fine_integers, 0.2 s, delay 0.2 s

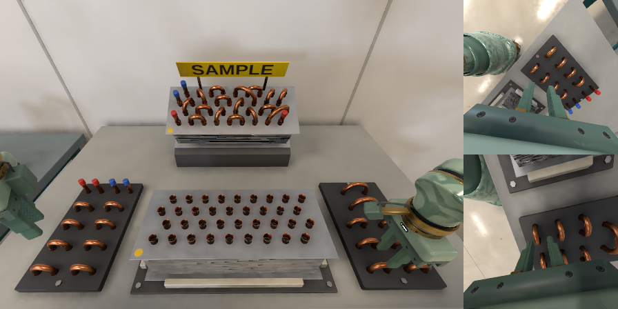R 373 -334 76, -1 0 -100, 100 2 -1, 26. L 374 351 193, 0 1 -100, 86 52 1, 26. Base. Head 0 41. Camera 174 0 526, 76 0 -65, 0 -100 0
37282,-33386,7631,-21933,-22419,147,2594,37444,35080,19287,15432,27356,111,2596,0,0,0,-6,7085

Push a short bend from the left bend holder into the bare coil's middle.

37269,-33399,7632,-21937,-22420,140,2594,36947,33982,15992,19478,24604,0,2596,2,3,1,1,7086
